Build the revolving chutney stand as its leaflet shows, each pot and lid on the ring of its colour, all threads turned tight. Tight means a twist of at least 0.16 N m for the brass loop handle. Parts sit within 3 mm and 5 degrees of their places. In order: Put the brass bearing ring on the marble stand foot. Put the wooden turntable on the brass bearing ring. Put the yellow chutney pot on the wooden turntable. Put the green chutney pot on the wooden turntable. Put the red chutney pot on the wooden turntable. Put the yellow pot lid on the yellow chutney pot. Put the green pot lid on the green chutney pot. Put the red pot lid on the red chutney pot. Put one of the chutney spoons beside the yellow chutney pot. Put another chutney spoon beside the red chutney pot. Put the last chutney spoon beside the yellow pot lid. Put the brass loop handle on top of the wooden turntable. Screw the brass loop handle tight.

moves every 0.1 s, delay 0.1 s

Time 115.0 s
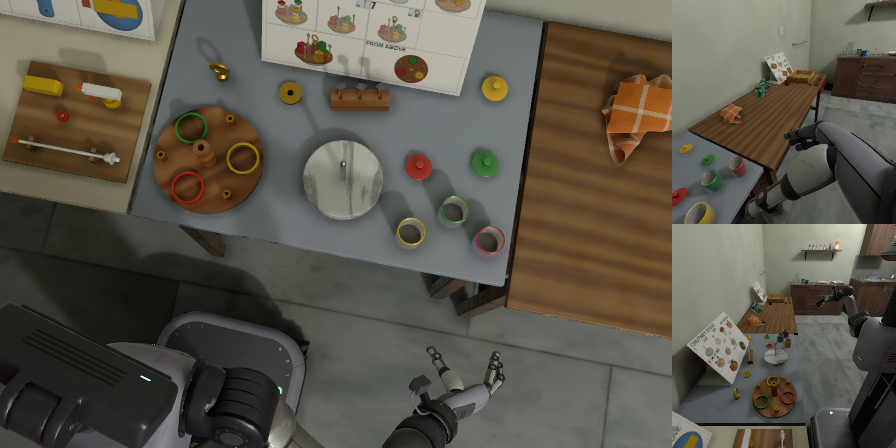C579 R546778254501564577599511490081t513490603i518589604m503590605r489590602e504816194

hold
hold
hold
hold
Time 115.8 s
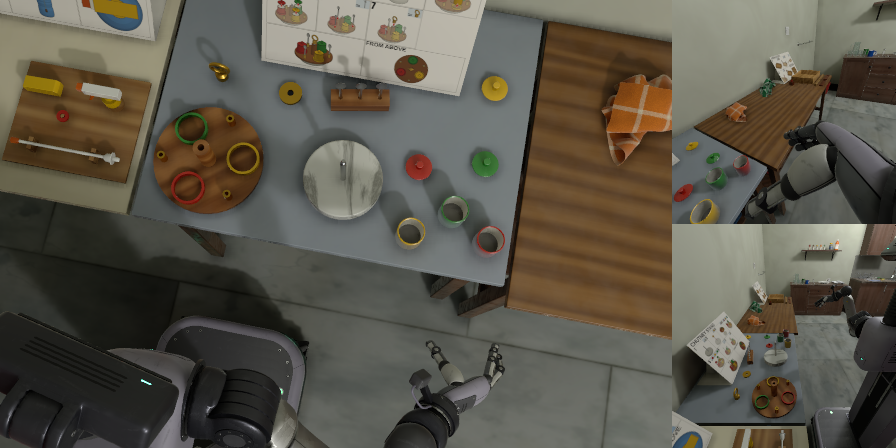C579 R545778256498564577599511493081t513490603i518589604m503589605r489590602e506816195

Ri495500500m502452463r502447471
Rm501469463r502458456
Rm501488476r502481462
Rr501496481
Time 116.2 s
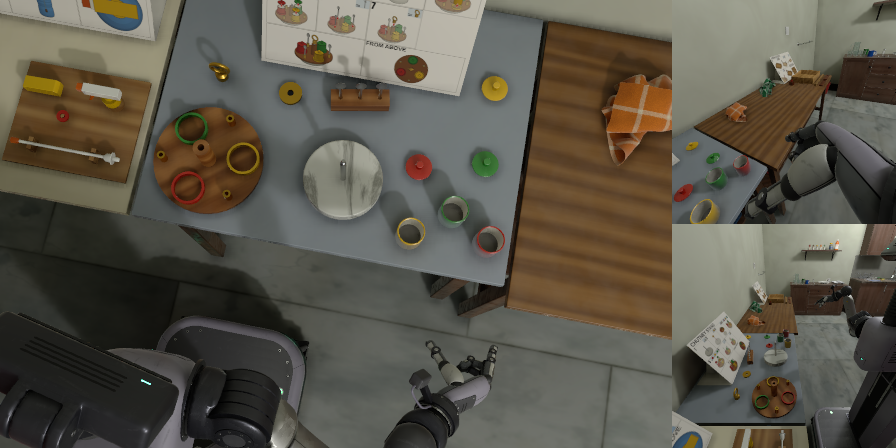C579 R545778256498564577599511493061t513490603i513588604m505538570r491534569e506816195

Rm500499495r500499494
Rr500500496
Rm500500497
R500498502502501501500
R503497502505504503500
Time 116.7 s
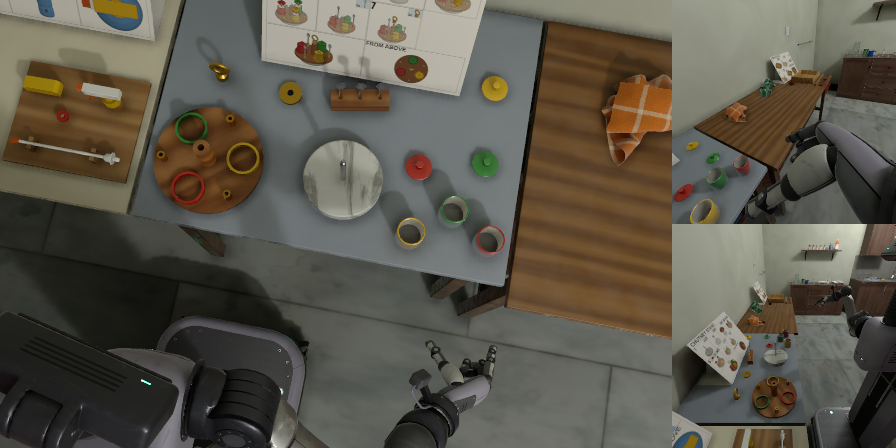C579 R545778256498564577599511493060t513489603i513587604m505537563r491534556e506816195

R506495502508506505500
R508493502511509507500e504504510
R511491502514511510500e507506514
R513490502518513512500e507507517
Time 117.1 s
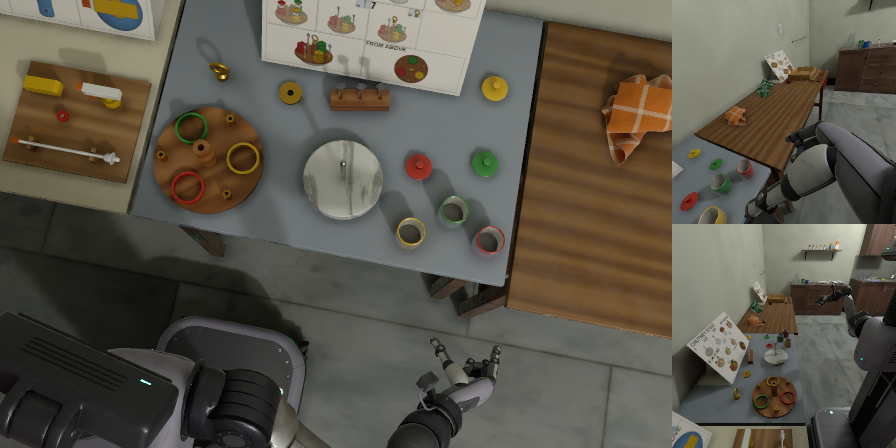C579 R547777257500557582598517489060t513489603i513587604m505537562r491534555e506816197

R516489501521515515500e508507518
R519487501525517517500e508507520
R521486500528519519500e509506523
R524484500530520522500e511505526
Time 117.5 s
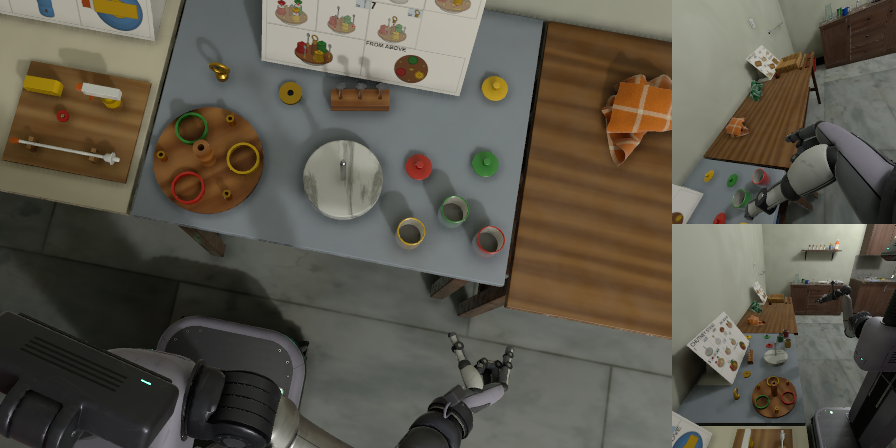C579 R553772257506537593591537479060t513489603i513587604m505537562r491534555e509819203

R525484498533521524500e511503528
R527483497535522527500e512502530
R528483495539523528500e511501533
R527482492542524529500e511501537
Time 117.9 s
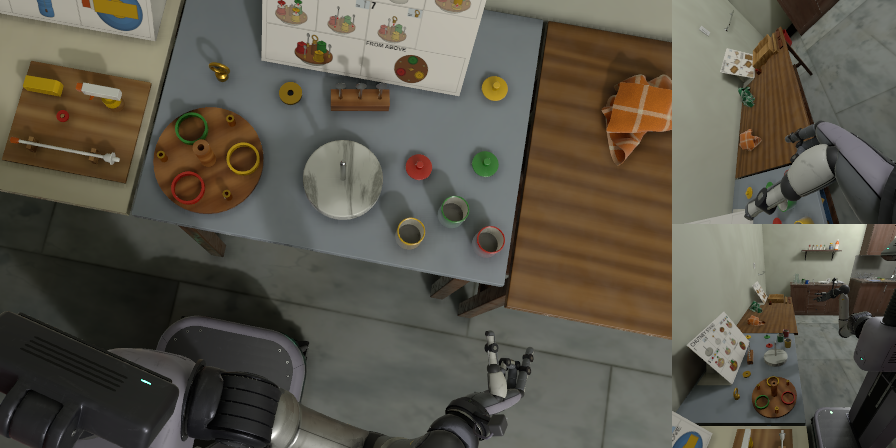C579 R562766257524505597570568479060t513489603i513587604m505537562r491534555e513820212

R523483488543523526500e509503541
R517483485543521522500e506503545
R511484482542519517500e503503548
R507484480542518515500e501500551
